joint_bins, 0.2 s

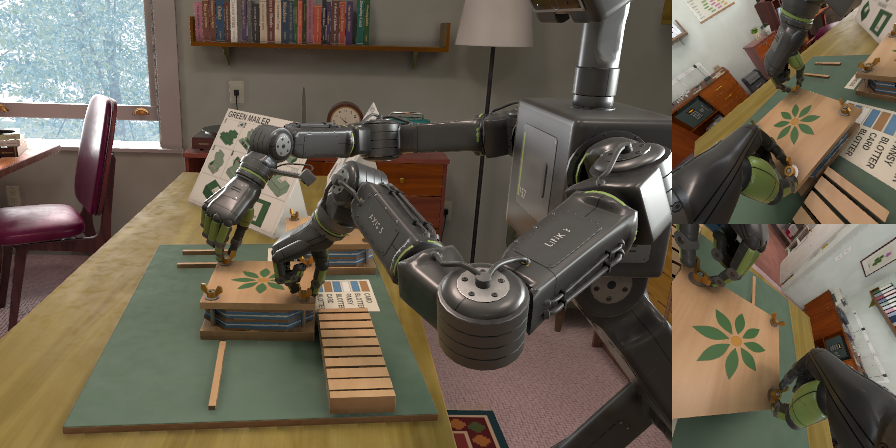R joints 80 27 -77 73 78 -56 -21, 631 -81 103, 21 -12 -97, 48 88 0, 9, tips 15 30 125, 15 63 125, 7 44 74, -10 40 66, -22 39 59. L joints 66 40 -66 114 54 -74 53, 482 69 102, -6 -16 -99, -94 33 1, 8, tips 16 -30 125, 15 -63 125, 6 -44 75, -10 -40 66, -21 -39 59. Torso joints 400. Base. Camera 447 991 508, -2 -95 -31, -100 1 2

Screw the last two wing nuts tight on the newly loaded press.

122 121 137 138 75 105 225 19 128 128 128 128 128 128 128 128 128 128 128 128 128 128 128 136 128 124 109 172 147 31 19 127 128 127 128 128 128 128 128 128 128 128 128 128 128 128 128 128 128 128
